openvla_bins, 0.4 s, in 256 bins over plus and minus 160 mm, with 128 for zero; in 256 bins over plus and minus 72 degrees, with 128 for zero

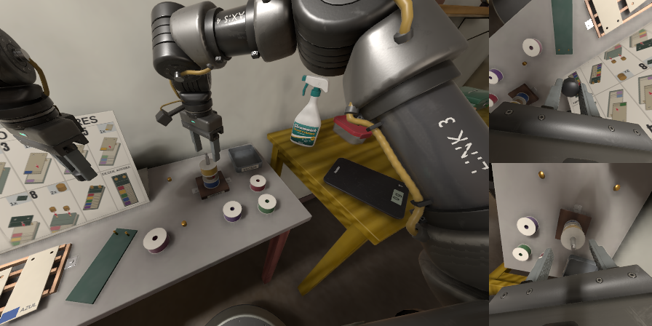R -110 -33 480, 0 75 66, -78 -41 47, 67. L -349 19 351, 0 75 66, -94 -22 25, 30. Base. Camera 446, 0 -75 -66

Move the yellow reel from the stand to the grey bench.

125 158 157 128 128 128 155 128 128 128 128 128 128 52 128 128 128
